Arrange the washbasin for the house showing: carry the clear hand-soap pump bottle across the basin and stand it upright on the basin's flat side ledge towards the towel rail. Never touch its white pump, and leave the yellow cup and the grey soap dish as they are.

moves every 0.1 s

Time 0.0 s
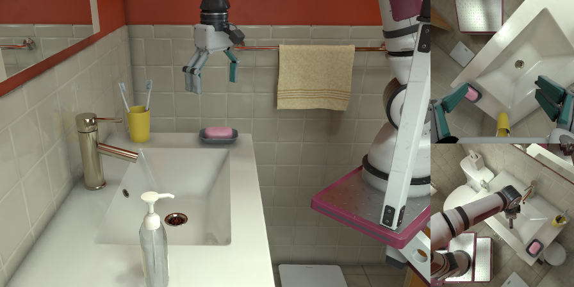C524 R500566482500600500428500430120e581475469

R501498500
hold
Re501500506
Re502500510
Re502501511
Re502501510
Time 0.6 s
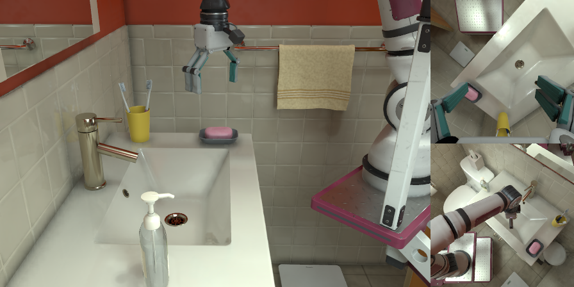C524 R500566482500600500428500430120e582475472

Re502501510
Re501501510
Re501501511
Re501501512
Re501502512
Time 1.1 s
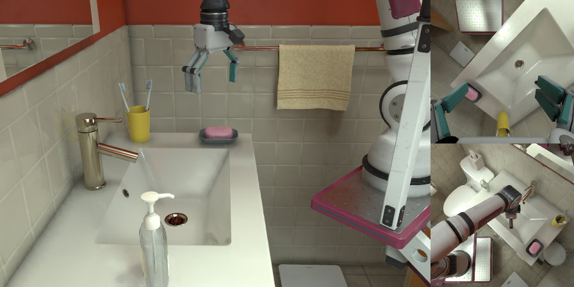C524 R500566482500600500428500430120e583476478

Re501502513
Re501503514
R501499499e501503515
R501500492500498503500e504500506
R502501482502495506500
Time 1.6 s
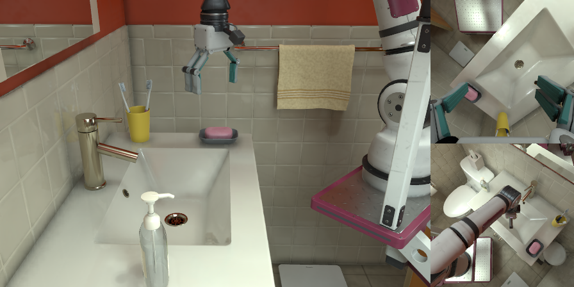C524 R500567481499600500429499430120e584477484

R502504470503492509500
R502506461504490512500
R503508457505489514500
R504508456505489514500
R504509457504489514500
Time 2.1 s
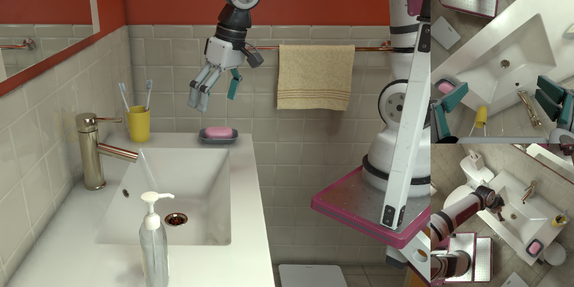C524 R501571461477597506444492418120e593472470

R504510457504488514500
R504511457504488514500
R504512456504488514500
R504512459504489513500
R504511465504491511500
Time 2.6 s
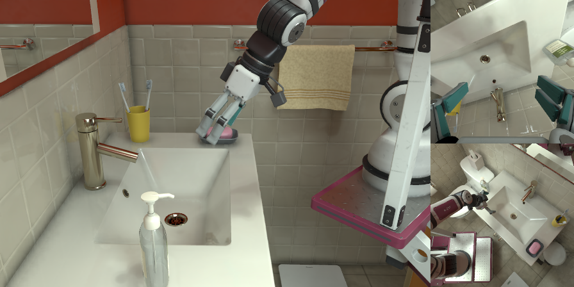C524 R502578438451587507466488407120e596471462

R504511467503491511500
R503511468503491511500e479504503
R503511467503491511500e470507507
R501512466504490512500e461511506
R500514461504489513500
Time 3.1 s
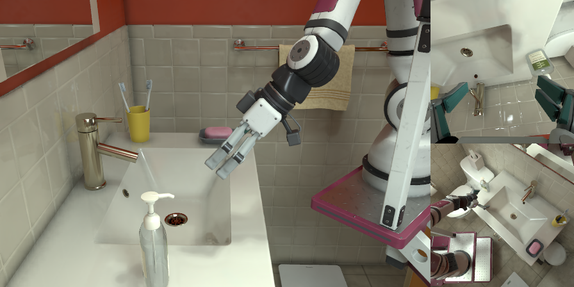C524 R503584422436577503482489402120e582475464

R499515458504489514500
R498516459504488514500
R496516461504488514500
R494516465504490513500
R493514471503491511500
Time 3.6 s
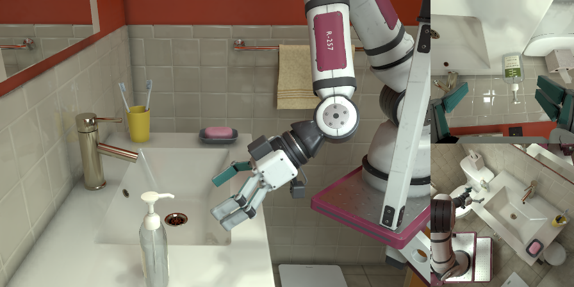C524 R501594400419558493506496400120e552490455

R494510481502493508500
R496505488501496505500
R498501495
hold
hold
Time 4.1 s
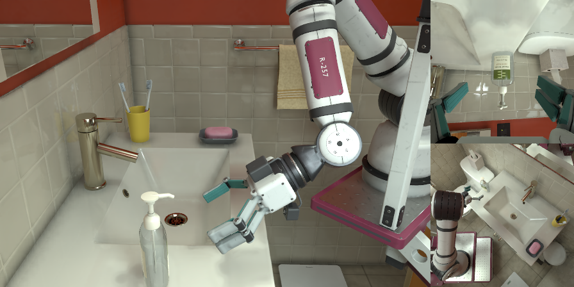C524 R498598392414550488514500401120e545496450

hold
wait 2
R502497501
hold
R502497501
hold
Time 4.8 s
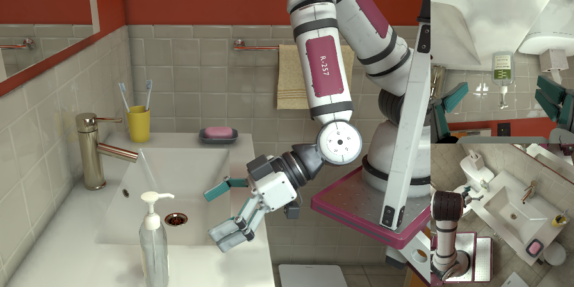C524 R499598392414550488514500401120e546496451

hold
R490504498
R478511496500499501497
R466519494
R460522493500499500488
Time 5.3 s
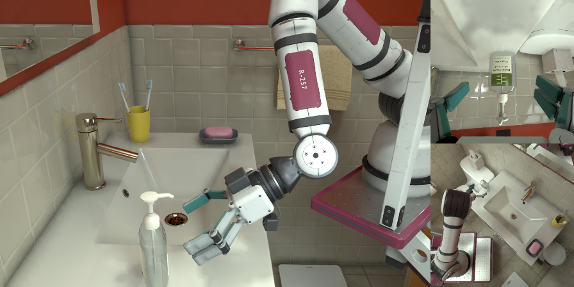C524 R487604390414550488514500401115e539502451

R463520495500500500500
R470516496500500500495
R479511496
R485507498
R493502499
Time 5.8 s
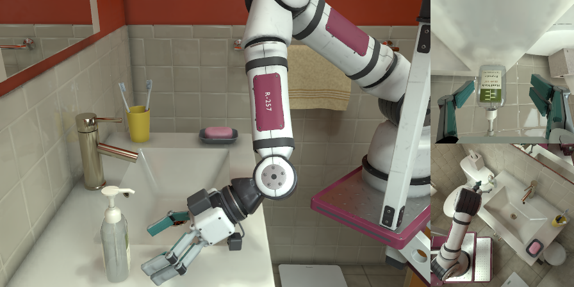C524 R474612388414550488514500401104e530513451

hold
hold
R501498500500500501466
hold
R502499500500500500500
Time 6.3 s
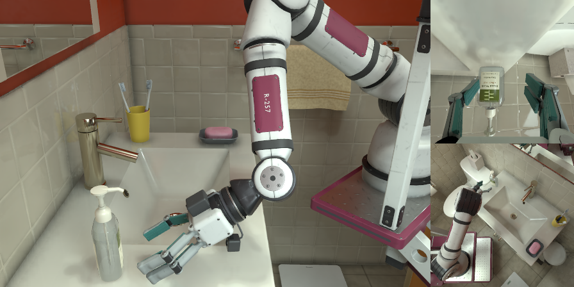C524 R473612388414550488514500401075e530513451

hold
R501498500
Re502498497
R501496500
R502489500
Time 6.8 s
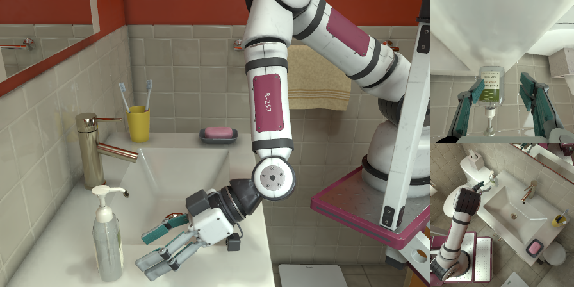C524 R473612388414550488514500401070e531513450

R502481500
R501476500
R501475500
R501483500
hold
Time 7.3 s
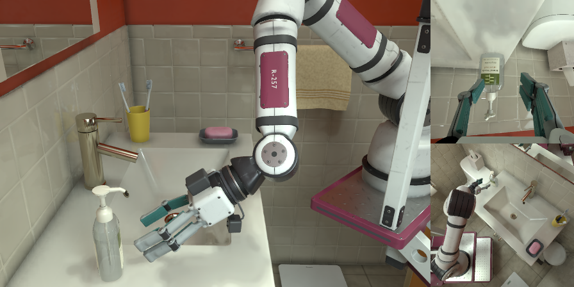C524 R473602388414550488514500401070e536505452

hold
hold
R499499503500499500540
R496499507500498500540
R493500510500497500540
R491501511500497500538
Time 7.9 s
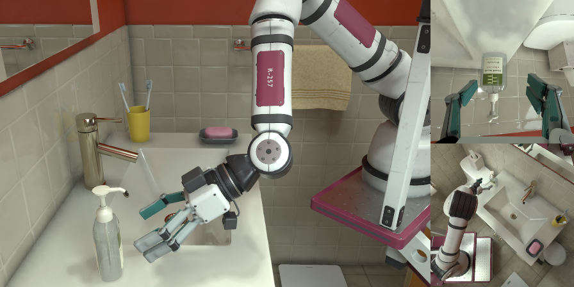C524 R471603391415550485517500401105e536505455

R486504512500496500500
R480507512500495500492
R476510506500495500500
R473512500500497501486
R476512497e487517498
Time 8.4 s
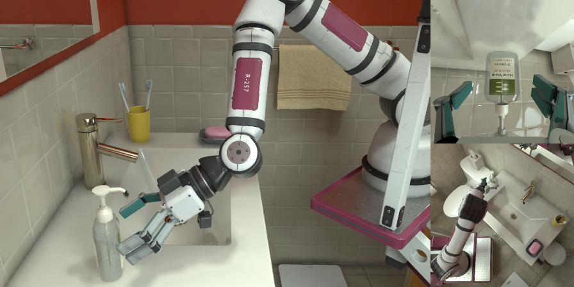C524 R461607395416550480524500403109e531511462

R481510496500499500497e490514495
R487506496
R491505498
hold
hold
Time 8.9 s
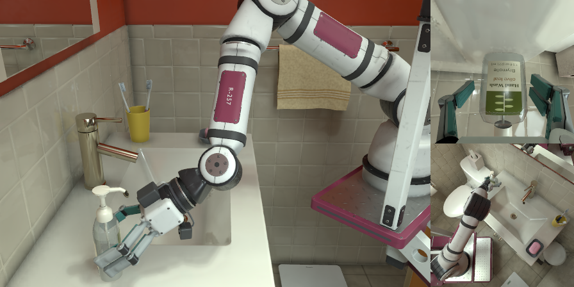C524 R452613393416550479525501403103e527517460

R501497500
R501498500500500500466
R501498500
hold
hold
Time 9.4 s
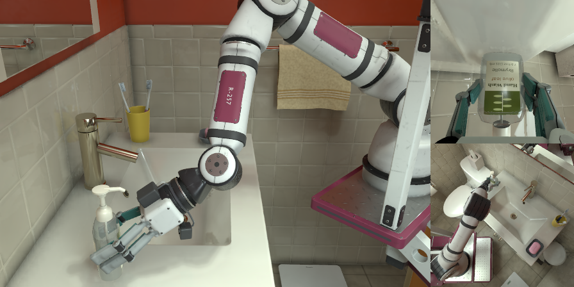C524 R452613393416550479525501403074e527517460

hold
hold
R501493500500500501494
R501485500
R501476500
R502473500
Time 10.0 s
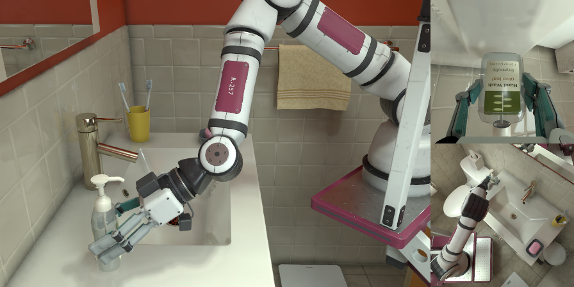C524 R452606393416550479525501403074e529513461

R502478500
R501488500
hold
hold
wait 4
R502497499
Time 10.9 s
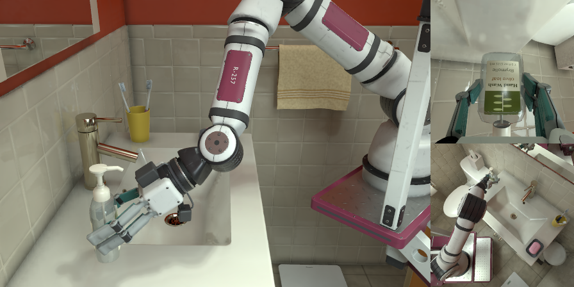C524 R452603393416550479525501403074e532510461

hold
R501497500
hold
R502497501500501500500
R508495506500504500500
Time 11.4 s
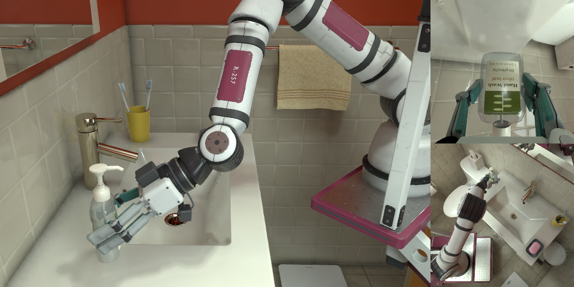C524 R452603393416550479524501403074e532509461

R514493513500507500500e508490497
R520492523500510500500e512486498
R524491531500514500500e514484499
R524490541500517500500e515483501
R523490547500518500500e516483503
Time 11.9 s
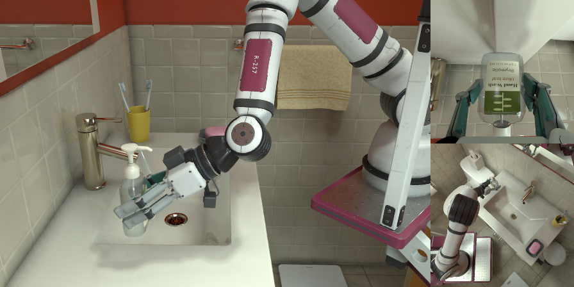C524 R462599407413550497504500400074e538502461

R521492552500518500500e515485506
R518493553501518500500
R515493555501518500500
R512494555500517500500
R510494556500517500500
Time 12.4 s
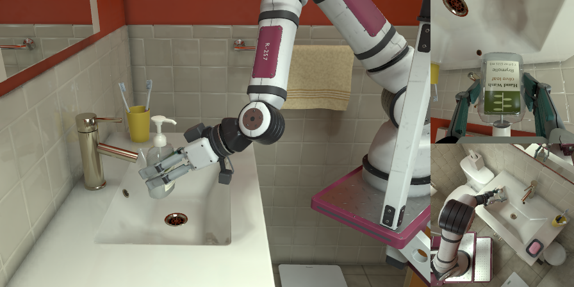C524 R471596438418550527469500405074e546495466

R508495556500516500500
R507496554500515500500
R506496555500514500500
R505496555500513500500
R504496554500513500500
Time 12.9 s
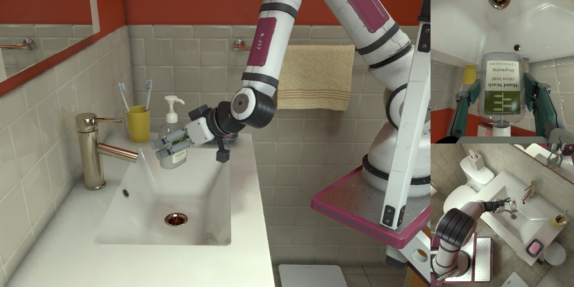C524 R474595466427550546447500415074e551491474

R503497554501512500500
R503498556501511500500
R502498555500510500500
R501499554500510500500
R500500553500509500500
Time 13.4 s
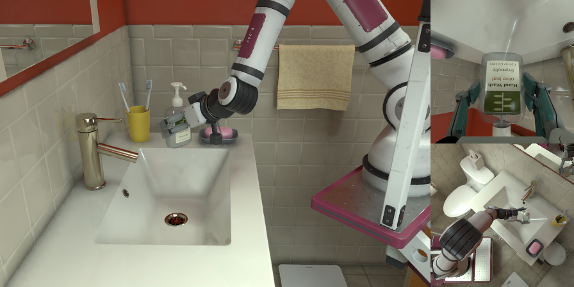C524 R475596499439550561429500429074e554491484

R500501555500508500500
R500502554500507500500
R498503552500506501500
R498507553500505501500
R498510551500503500500e496514521
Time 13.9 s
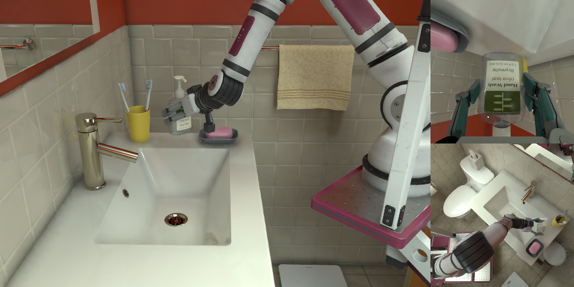C524 R473600528446550568422500438074e555495495

R498515542500502500500e494515519
R499518531
R500517517
R501515508
R501507502
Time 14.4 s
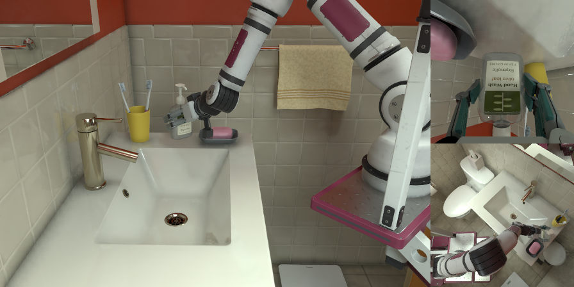C524 R472610541447551568421500439074e551503504

R501501500
hold
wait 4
R500497499
hold
hold
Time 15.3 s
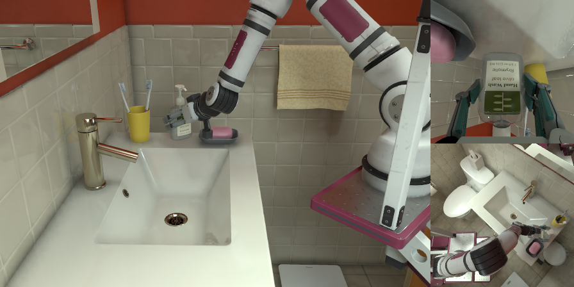C524 R472610540447551568421500439074e551504505

hold
R502499499
R502501499
R501503499
R501504500
R501504500
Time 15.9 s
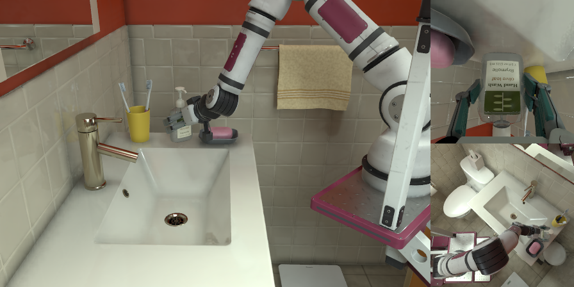C524 R472611540447551568421500439074e550505505

R501503500
R501503500
R501498500
hold
hold
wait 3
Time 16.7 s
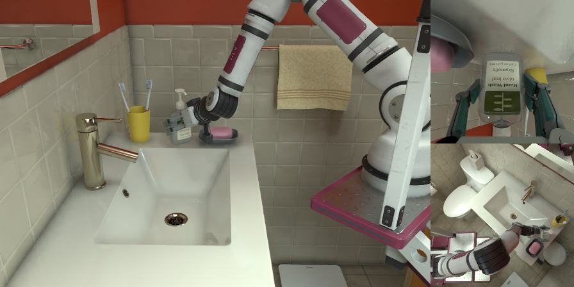C524 R472613540447550568421500439074e549506506

R501498499500500500529
hold
hold
R501498500
hold
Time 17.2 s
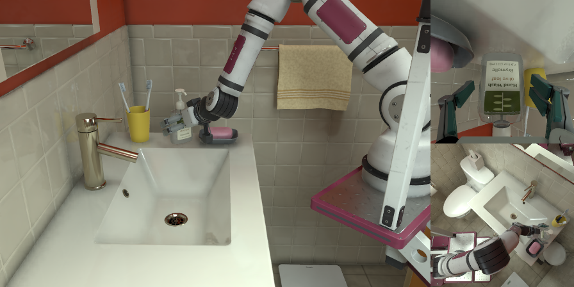C524 R472613540447551568421500439103e549506506

R505493496
R510484489
R516473480
R521466473
R524461469
